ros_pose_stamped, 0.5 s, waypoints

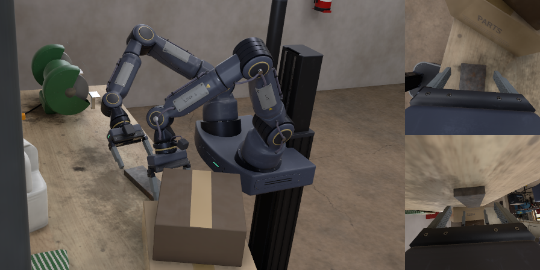R 484 80 50, -15 81 -56, -98 -18 0, 102. L 444 296 51, -8 40 -91, 98 18 0, 101. Camera 975 1469 851, -42 -80 -43, -90 42 9
right_pose: {position: {x: 0.4838, y: 0.0801, z: 0.0501}, orientation: {x: -0.678, y: 0.566, z: 0.360, w: 0.300}}
right_gripper: {position: 0.1017}
left_pose: {position: {x: 0.4443, y: 0.2959, z: 0.0511}, orientation: {x: -0.625, y: -0.752, z: -0.132, w: 0.162}}
left_gripper: {position: 0.1014}

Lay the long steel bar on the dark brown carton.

right_pose: {position: {x: 0.4845, y: 0.0814, z: 0.0415}, orientation: {x: -0.678, y: 0.566, z: 0.360, w: 0.300}}
left_pose: {position: {x: 0.4448, y: 0.2979, z: 0.0425}, orientation: {x: -0.625, y: -0.752, z: -0.132, w: 0.162}}
